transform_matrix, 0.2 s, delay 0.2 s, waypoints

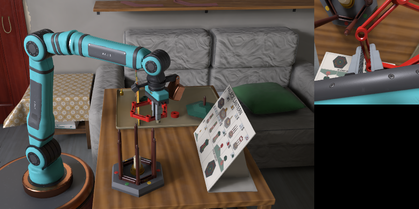R 690 -162 236, 0 1 -100, -65 76 1, 15. Base. Camera 944 -1379 931, -18 87 -46, 98 21 0
matrix: -0.763 -0.646 0.004 0.690 -0.646 0.763 0.012 -0.162 -0.011 0.007 -1.000 0.236; gripper: 0.015
base: 0.000 0.000 0.000

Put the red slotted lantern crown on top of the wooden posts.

matrix: -0.704 -0.710 0.003 0.684 -0.710 0.704 0.003 -0.268 -0.004 0.000 -1.000 0.259; gripper: 0.000
